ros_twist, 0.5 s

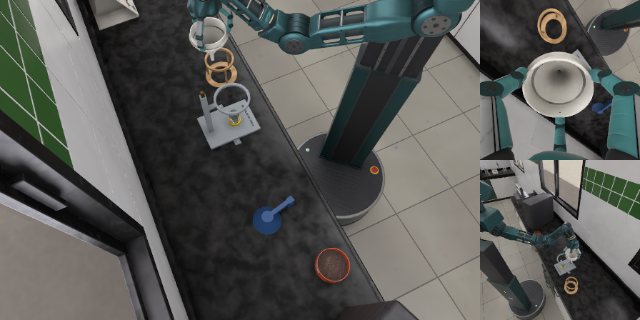R 152 -583 382, 0 -1 -100, 44 90 0, 105, tips 0 -64 153, 50 29 153, -52 30 152. Base. Camera 871 -176 1227, -37 -18 -91, -35 94 -4

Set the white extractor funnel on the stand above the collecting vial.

twist: {linear: {x: 0.097, y: 0.140, z: -0.132}, angular: {x: 0.01, y: 0.00, z: 0.34}}
gripper: {position: 0.090}
thumb: {thumb_x: 0.000, thumb_y: 0.000, thumb_z: 0.000}
index: {index_x: 0.000, index_y: -0.002, index_z: 0.001}
middle: {middle_x: 0.000, middle_y: 0.000, middle_z: 0.000}
cmd_vel: {linear: {x: 0.000, y: 0.000}, angular: {z: 0.000}}
